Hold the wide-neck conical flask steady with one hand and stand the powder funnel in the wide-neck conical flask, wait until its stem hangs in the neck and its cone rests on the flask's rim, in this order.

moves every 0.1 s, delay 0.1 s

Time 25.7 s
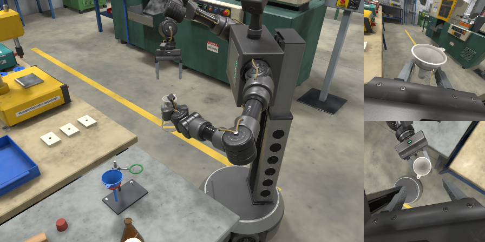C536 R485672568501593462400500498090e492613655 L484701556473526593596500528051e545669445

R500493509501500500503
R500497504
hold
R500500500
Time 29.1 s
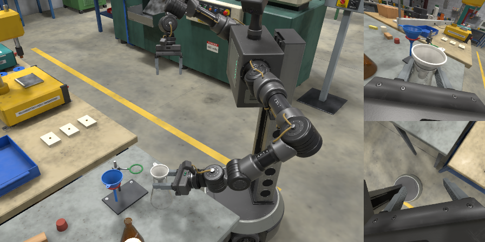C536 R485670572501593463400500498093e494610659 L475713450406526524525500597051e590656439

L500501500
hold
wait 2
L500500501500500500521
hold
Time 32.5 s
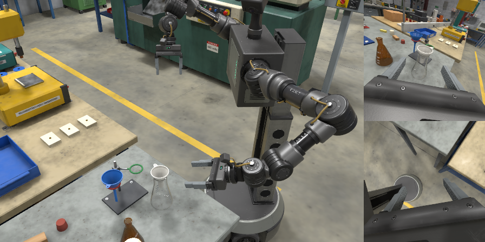C536 R485670572501593463400500498093e494610659 L504698442406526523524500597091e617641448

hold
hold
hold
hold
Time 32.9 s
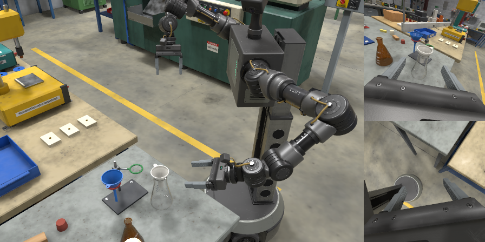C536 R485670572501593463400500498093e494610659 L504698442406526523524500597091e617641448

hold
hold
hold
hold
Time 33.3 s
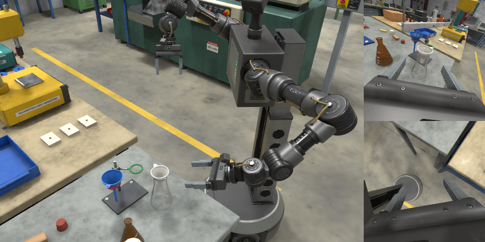C536 R485670572501593463400500498093e494610659 L504698442406526523524500597091e617641448

done
